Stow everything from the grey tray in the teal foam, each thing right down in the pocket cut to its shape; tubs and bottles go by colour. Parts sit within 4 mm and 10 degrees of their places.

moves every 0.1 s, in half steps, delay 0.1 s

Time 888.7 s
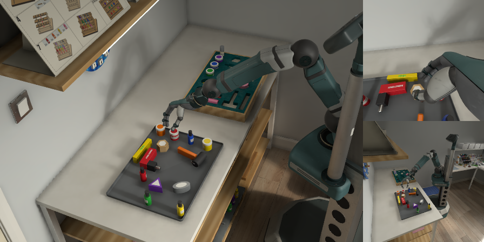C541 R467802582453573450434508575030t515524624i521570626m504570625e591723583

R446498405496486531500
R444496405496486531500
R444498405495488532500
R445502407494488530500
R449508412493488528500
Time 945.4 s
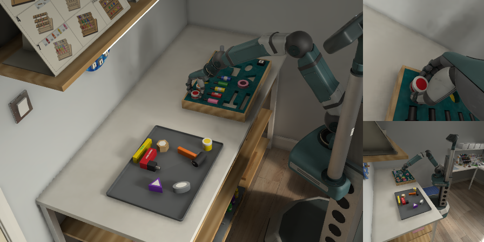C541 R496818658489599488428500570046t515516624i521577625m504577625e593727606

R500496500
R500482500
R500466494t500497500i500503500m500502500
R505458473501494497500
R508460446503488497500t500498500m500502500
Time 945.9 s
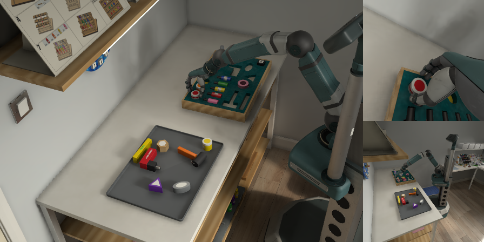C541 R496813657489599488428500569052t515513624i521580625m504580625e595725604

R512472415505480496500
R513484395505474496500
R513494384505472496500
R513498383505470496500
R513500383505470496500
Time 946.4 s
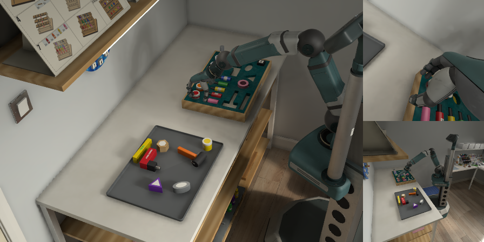C541 R500808634494599491415500553054t515512624i521581625m504581625e603718593

R512500381506468498500
R513500378506468498500
R515500377505466496500
R514500380505466496500
R513504383506468498500
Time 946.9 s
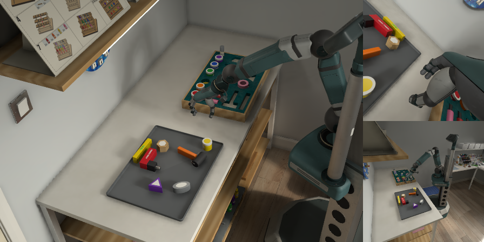C541 R504808608498600496405499530054t515512624i521581625m504581625e609715586

R511518396504470499500
R510532416504476499500
R504540447502486499500
R501538474500494500500
R501524491
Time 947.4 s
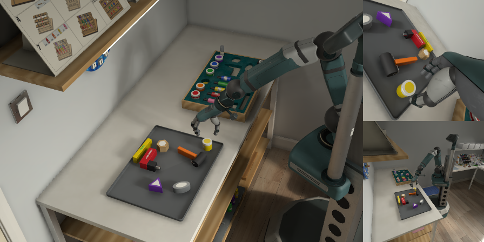C541 R507815585500600500400500507054t515512624i521581625m504581625e609715582

R501508496
hold
hold
R500516500t500501500
R502530499t500505500i500497500m500499500
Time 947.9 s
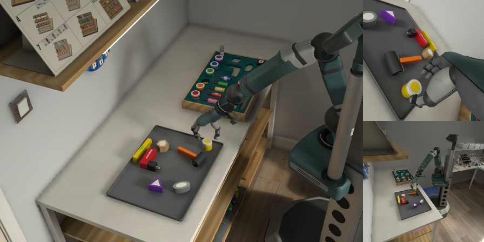C541 R507817585500600500400500507054t515512624i521581625m504581625e609715582

R502538499i500495500m500496500
R500532500500498500500t500505500i500495500m500495500
R500520500t500504500i500495500m500495500
Rt500504500i500495500m500495500
R500500500500500500500t500504500i500495500m500496500
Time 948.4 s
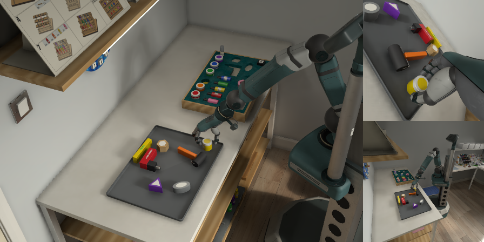C541 R507824584500600500400500507042t515518624i521575625m504576625e604717582

Rt500504500i500496500m500496500
Rt500504500i500496500m500496500
Rt500499500i500501500m500496500
Rt500501500i500499500m500501500
Rt500505499i500497500m501500500
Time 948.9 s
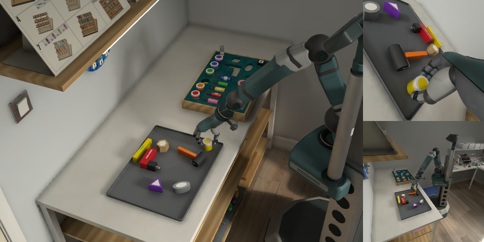C541 R507824584500600500400500507036t515520625i521572625m504571625e604717582

R500498500t500510498i500494499m500499499
R500484500t500508498i500495499
R501466504t500508499i499495499m500497499
R502450518500504500500i499495499
R502442540500510500500
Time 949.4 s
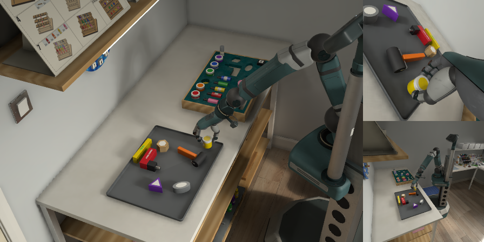C541 R507818586500600500400500508034t515522624i521571625m504571625e608715582

R502448570500516500500t501508499
R503462595500520500500i500494499
R501476608500524500500m500497500
R502484612500524500500t501510498i500493499
R504488616500524500500
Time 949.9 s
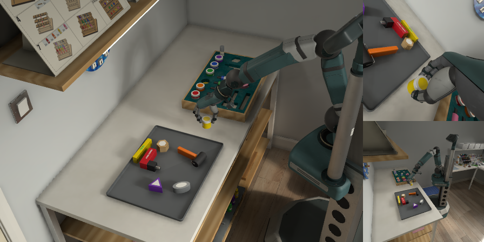C541 R507809608500600499403500525033t515522624i521571625m504571625e611715586

R505490618500524500500m500496499
R504488616500522500500
R504488616502522499500
R505488618502522499500
R506490617500520500500
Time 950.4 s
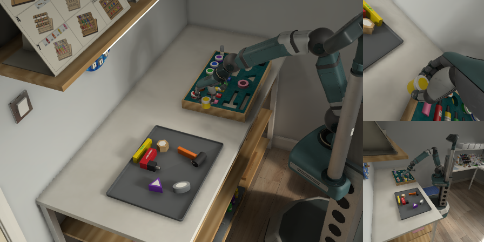C541 R508806636500600499410501544033t516523624i521570626m504571625e607717593

R506488615501520502500
R506490615501520502500
R504488616500518500500
R506490615502518499500
R505492613503516501500
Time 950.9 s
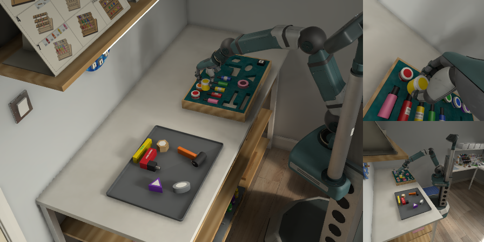C541 R508804665500600499419501559033t516523624i521570626m504571625e602721603

R507500606503516501500
R506516592500512500500
R504532571500510500500
R502538542
R502536518
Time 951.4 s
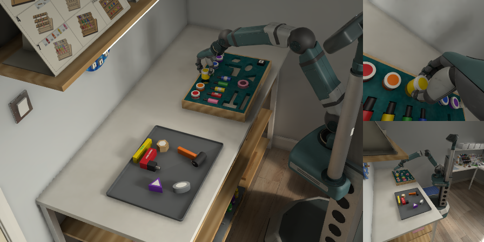C541 R509809685500600499426501567033t516523624i521570626m504571625e596728614

R501522504
hold
hold
hold
R500502500
R498506501502496499500
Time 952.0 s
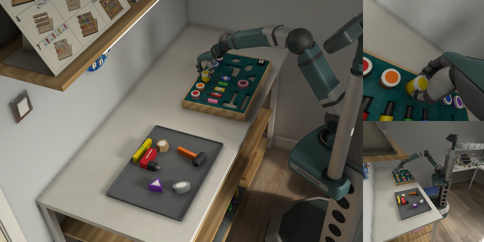C541 R509812686500600499426500567033t516523624i521570626m504571625e595729615

R496510501503494497500
R496510501
R498510501
R500510500
R500510500t499510498
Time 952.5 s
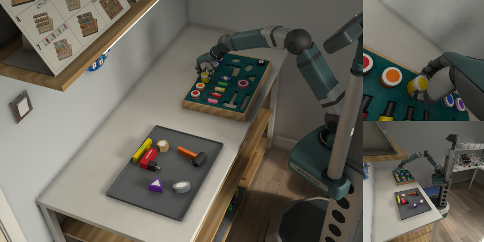C541 R509814686501600501424501565033t516523624i521570626m504571625e594730615

R500510500
R500510500
R500510500
R500512500
R500512500
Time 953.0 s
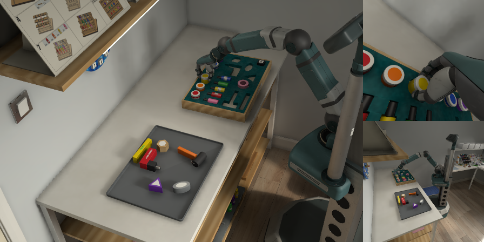C541 R508817686501600501424501565033t515523624i521570626m504571625e594731616

R500510500
R500506500t500505499i500497499m500498499
R500500500t501500500i500499500m500499500
Rt500498500i500502500m500502500
Rt500496500i500504500m500505500
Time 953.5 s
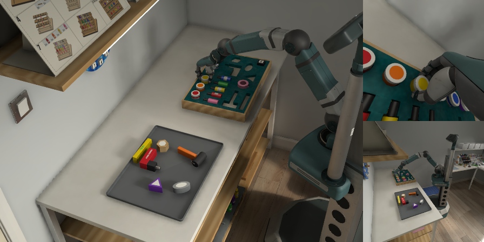C541 R508818686501600501424501565036t515521625i521571626m504572625e593731616

Rt500493500i500509500m500509500
Rm500506500
Rt500496500i500504500
Rt500499500
R500490500
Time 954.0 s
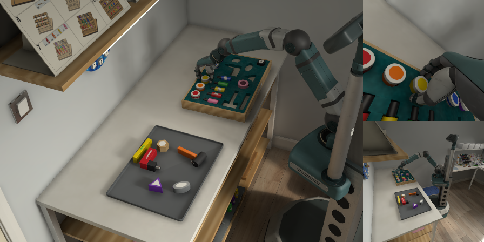C541 R508818686501600501424501565050t515514625i521579626m504579625e593731616

R500476500
R497462486500496500500t500497500i500503500m500503500
R490454465500494500500
R480458439500490500500
R471472415500486500500
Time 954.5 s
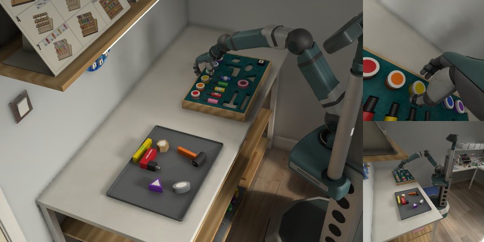C541 R506809680501600501421500562055t515512625i521582626m504582625e595728612

R466486400500482500500
R463496392500480500500
R463500392499480498500
R462500390500480500500
R462500390498480501500
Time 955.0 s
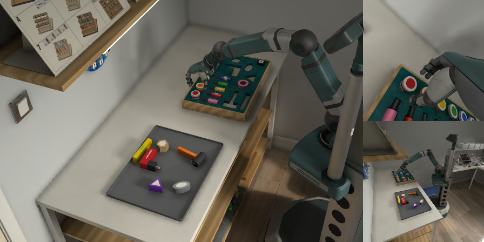C541 R498808654501600501412500547055t515512625i521582626m504582625e596724602

R462500390498480501500
R460502391498480501500
R462502390498480501500
R462500390500480500500
R462500390500480500500
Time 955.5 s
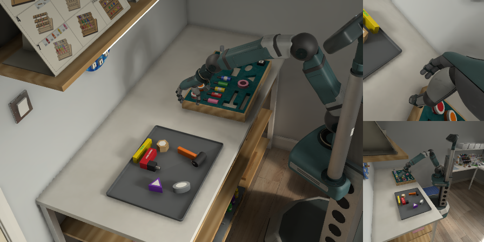C541 R488808627501600501405500531055t515512625i521582626m504582625e594723594

R461502388500480500500
R464502390498480501500
R464500390498480501500
R462500390498480501500
R462500390500480500500
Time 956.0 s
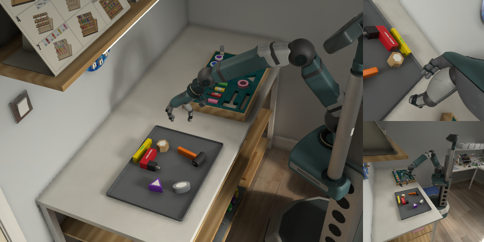C541 R479808599501600501401500513055t515512625i521582626m504582625e589725586

R464500390498480501500
R464500390498482501500
R464502390498482501500
R464500390499482503500
R464500390499482503500
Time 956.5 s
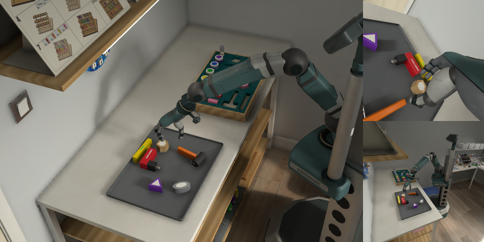C541 R469808572500600501400500496055t515512625i521582626m504582625e582729578

R465500392500482500500
R465502392500484500500
R465504392498484501500
R465506393499486503500
R470518405498486501500
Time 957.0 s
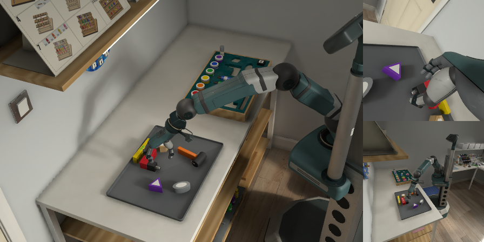C541 R460809544500600501402500481055t515512625i521582626m504582625e573739569

R476534422500490500500
R485544446500492500500
R492542473
R497528492
R501514497
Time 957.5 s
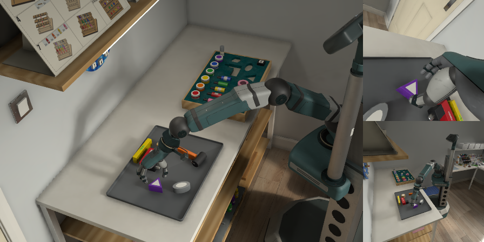C541 R456818533500600501403500476055t515512625i521582626m504582625e567747563

hold
hold
hold
hold
R500514500
R501528497t500506500i500495500m500495500
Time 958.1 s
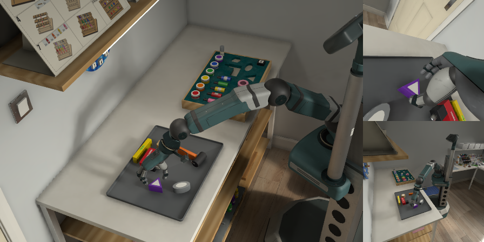C541 R456819532500600500403500476055t515512625i521582626m504582625e567747563

R501536497
R502532499i500495500m500495500
R501522502t501500500i500499500m500499500
R500508500501500502500t501504499i500497499m500498499
R499500498503494503500t500502500i500497500m500498500
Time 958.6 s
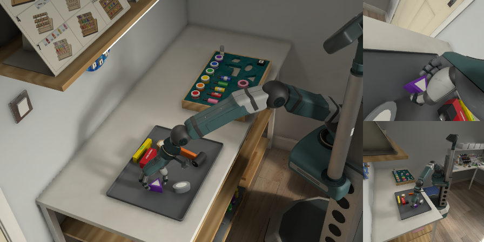C541 R456826532500600500403500476044t515517624i521577625m504577625e566749563

R501498497510486503500t500503500i500497500
R503500497517474506500t500499500i500501500m500501500
R503500497523466511500t500504500i500498500m500499500
R505500496528458513500t499500500i499500500
R507502495532454518500i500499500
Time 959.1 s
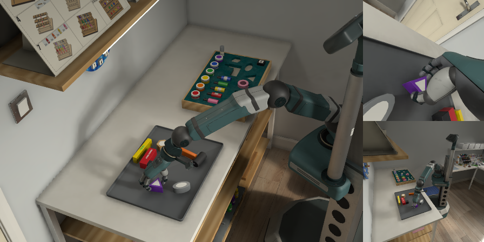C541 R456826532491598516412499453039t515521624i521574625m504575625e567748562

R507502495534452522500t500499500
R508502497533454526500
R508504497529460526500
R508502499524468525500
R506502500518478521500m501499500
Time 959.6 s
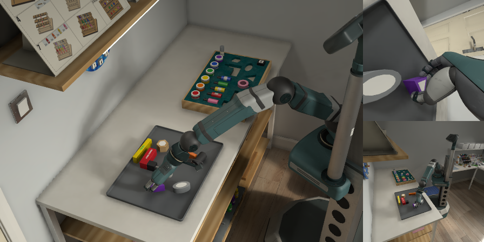C541 R457826532461586532435499424040t515519624i521574625m504575625e571743561

R504502501512486515500t500505500m501495500
R502502499507492508500m500495500
Rt499500500m500494500
R500500500500500500500t500499500m500494499
Rm500493499
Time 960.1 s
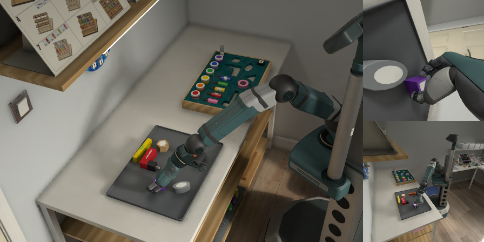C541 R457826532452581534441499419039t515519625i522574625m504571626e572742561

Rm500493499
hold
Rm500494499
Rm500494499
Rm501494499
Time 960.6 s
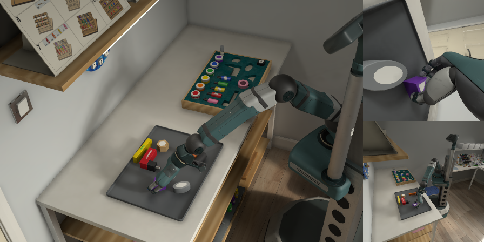C541 R457826532453581534441499419037t515517625i522574625m503566626e572742561

Rm501494499
Rm501493499
Rm500493499
Rm500493499
Rm500492499
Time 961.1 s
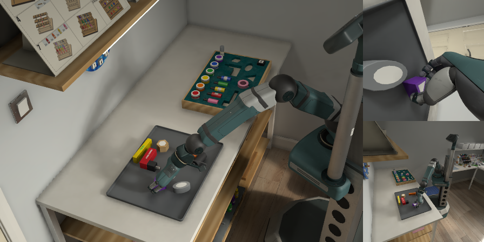C541 R457826532453581534441499419037t515516625i522574625m504562627e572742561

Rm500492498
Rm500491498
Rm501491498
Rm501491498
Rt500507499i499498500m501496498
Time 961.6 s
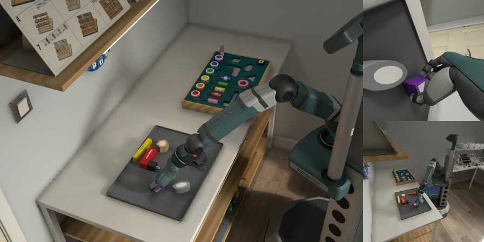C541 R457826532453581534441499419036t515515625i522574625m504558627e572742561

Rt500512498i499495499m500496497
Rt501516498i499493499m500495497
hold
Rt500510498i500495499m501495497
hold
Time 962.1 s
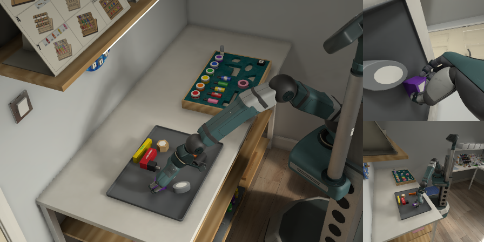C541 R457826532453581534441499419034t515517625i521574625m503558627e572742561

Rt500510499m501494497
Rt500510499
R501496502
R501484502
R501466504
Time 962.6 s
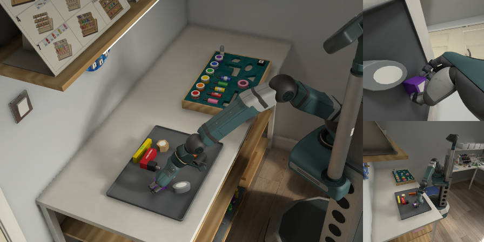C541 R457825532453581534441500419034t515517624i522574625m504558626e572741561

R511448517500502500500
R524440538500506500500
R542450563500510500500
R555466582499512498500t500512498i499494499
R560482595499514498500t500513498i499493499
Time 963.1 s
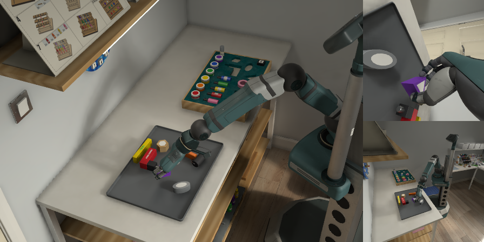C541 R465814543455582536437499423034t516517624i522573625m504558626e582731567

R562490599499516498500
R562494599499516498500
R562494601499516498500
R562494601499518498500
R562494601499518498500
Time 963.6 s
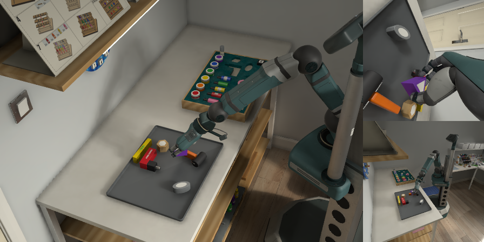C541 R480812565460582541427499431033t516517624i521573625m504558626e593722574

R562494601500518500500
R562492601500520500500
R562494601499520498500
R561494603499522498500
R561494603499522498500
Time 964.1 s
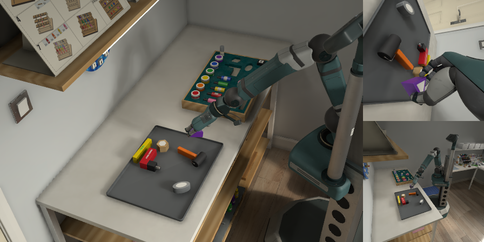C541 R497810592469583547416498446033t516517624i521573625m504558626e609715581

R561492603499524498500
R562492601499524498500
R563494603499526498500
R563494603499526498500
R561494603500526500500
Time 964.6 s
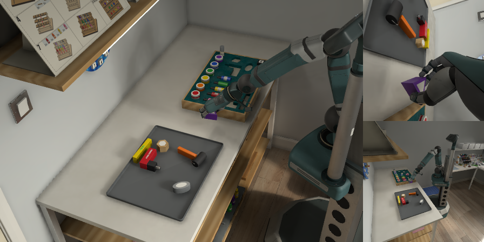C541 R512809615479583551407498463033t516517624i521573625m504558626e618713584

R562494605500526500500
R564494605499528498500
R564492605499528498500
R564492605500528500500
R564492605500528500500
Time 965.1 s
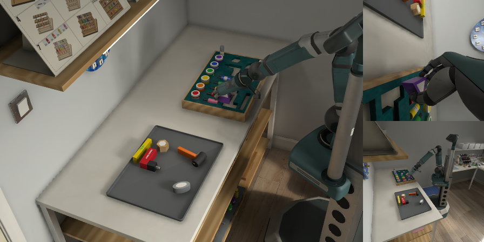C541 R530807642493584554401498489033t516517624i521573625m504558626e626712585

R564494605500528500500
R564494606499528498500
R566494606499528498500
R566492604500528500500
R566494604500528500500
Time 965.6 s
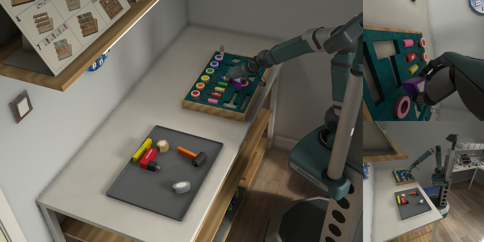C541 R546806667506584553401499514033t516517624i521573625m504558626e626712588

R564496605500526500500
R562504601500526500500
R555518586500522500500
R544534569500516500500
R528540543502510499500
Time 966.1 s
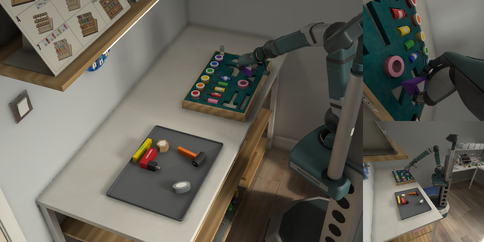C541 R560809689517585550406499533033t516517624i521573625m504558626e623714597

R514538520
R505522507t499511498i500495499
Rt498509499i500496499m500495498
hold
R502500499
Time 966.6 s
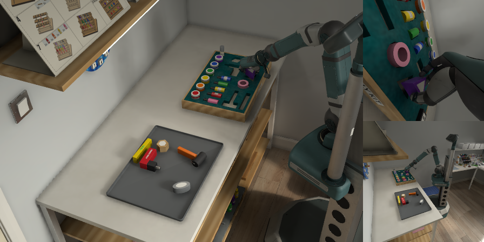C541 R562814691518585550406499535033t515517624i522573625m503558626e621715600

R500500500499500498500t499510499
R499502498492500495500
R497504497486500492500
R497506497489500493500
R497508499
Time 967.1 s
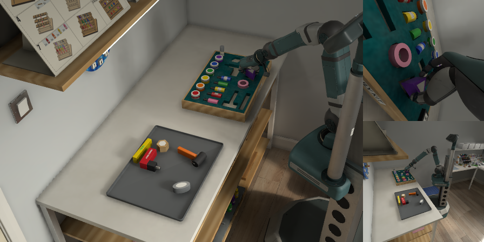C541 R561815691521587545406505535033t515517625i522573625m503558626e620715601

R500508500
R500510500
R500510500
R500508500
R500504500
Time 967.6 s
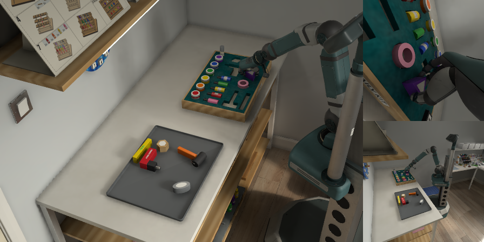C541 R561818691521587545406505535033t515517625i522573625m503558626e619716603

R500502500
hold
hold
R500498500t500507499i500497500m501496499
R500496500t500502500i500499500m500499500
Rt500499500i500501500m500501500
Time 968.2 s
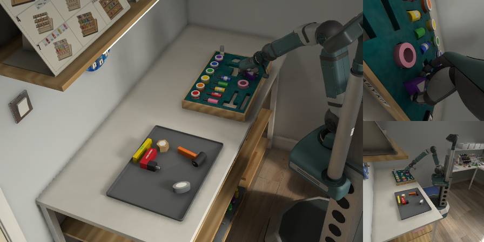C541 R561818691521587545406505535034t515517625i522573625m503559627e619716603

Rt500497500i500503500m500503499
Rt500495500i500505500m500505499
Rt500491499i499511500m500521498
Rt500495500i499508500m501516499
Rt500501500i499502500m501513499
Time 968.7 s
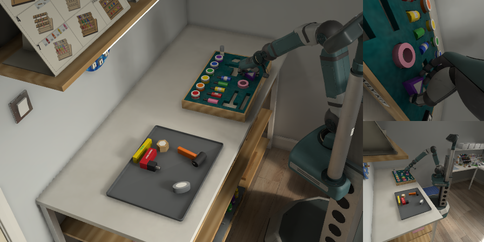C541 R561817691521587545406505535052t515510624i522581625m503572626e619716603

R500498500t500504500i500497500
R500486500t500504500i500496500
R499470498
R494454483502496499500
R484448461502490499500t500497500i500504500m500504500
